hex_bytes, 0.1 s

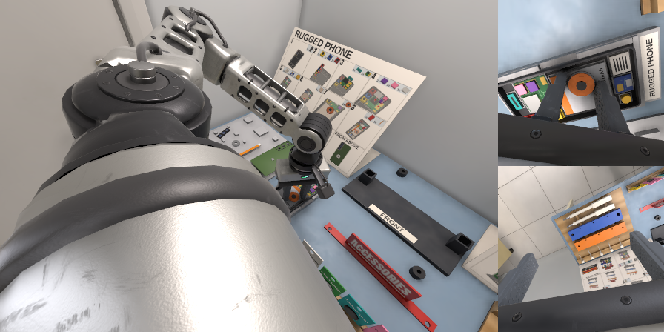R 333 -14 -256, 0 100 0, -40 0 92, 110. L 120 475 312, 0 100 0, -100 0 -10, 34. Base. Head 66 49. Camera 507, 0 76 65, 100 0 0

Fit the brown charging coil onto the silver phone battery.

8008008008008008000008008017D7800800800B0F800800800800800
